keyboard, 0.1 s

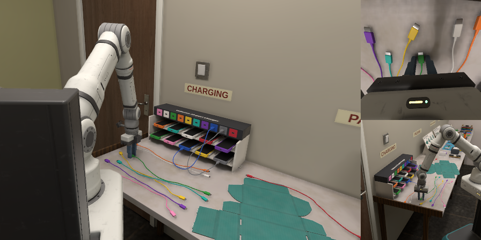R -214 525 980, 0 100 -1, 45 0 89, 24. Base. Camera 537, 2 31 95, 100 -7 0

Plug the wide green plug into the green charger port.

> d1 s1 e1 x24
